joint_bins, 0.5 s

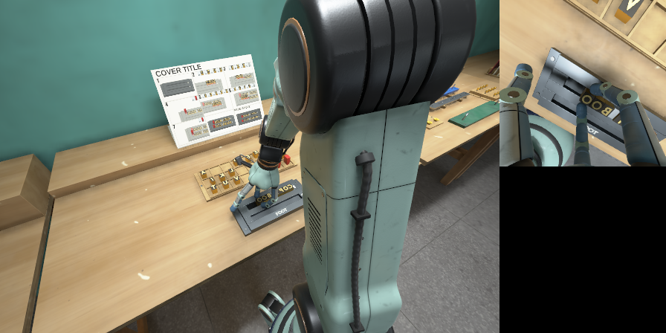R joints 42 4 129 23 45 54, 261 -189 39, 7 16 -99, -38 -91 -17, 72, tips 0 -87 145, 20 10 147, -19 9 147. Torso joints 204. Base. Camera 27 146 577, 45 -57 -69, -78 -62 0

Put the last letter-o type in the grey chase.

126 120 114 120 148 136 135 128 128 128 130 130 128 125 129 127 128 128 128 128
